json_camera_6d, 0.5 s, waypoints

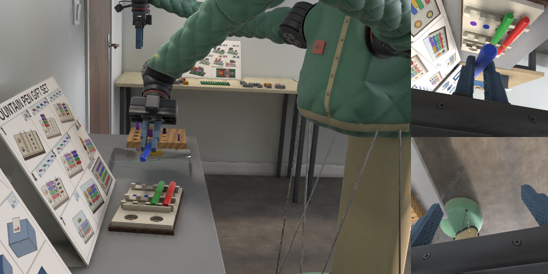R -254 -355 1787, -5 97 25, -8 -25 96, 110. L -132 21 1083, -7 87 -48, 100 6 -2, 14. Camera 422, 5 -97 -25
{"right": {"position": [-0.254, -0.355, 1.787], "rotation": [-0.995, -0.032, -0.096, -0.085, -0.252, 0.964], "gripper": 0.110}, "left": {"position": [-0.132, 0.021, 1.083], "rotation": [-0.009, 0.480, 0.877, 0.998, 0.063, -0.024], "gripper": 0.014}}

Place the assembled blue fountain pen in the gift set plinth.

{"right": {"position": [-0.254, -0.356, 1.788], "rotation": [-0.995, -0.034, -0.096, -0.084, -0.252, 0.964], "gripper": 0.110}, "left": {"position": [-0.130, 0.082, 1.051], "rotation": [-0.009, 0.509, 0.861, 0.998, 0.060, -0.025], "gripper": 0.000}}
